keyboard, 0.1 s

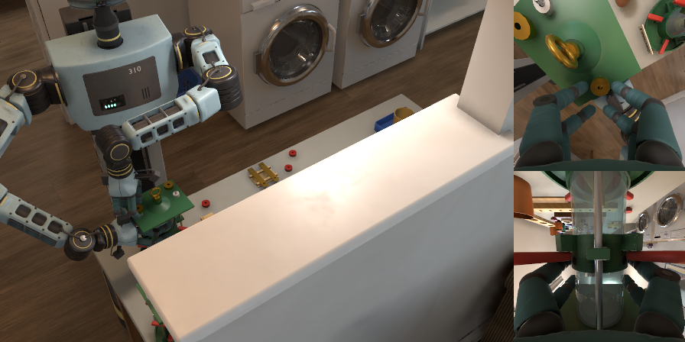R -281 1188 989, 79 27 55, -57 0 82, 70, tips 18 -42 130, 19 44 131, -19 39 131, -19 -39 131. L -340 1102 962, 0 100 0, 2 0 -100, 30, tips 19 24 131, 19 -23 131, -19 -13 128, -19 13 128. Base. Camera 1343, -1 71 70, 100 2 0

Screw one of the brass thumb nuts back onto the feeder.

R> x15 L> d2 s3 q12 middle 0 -1 0 ring 0 1 0
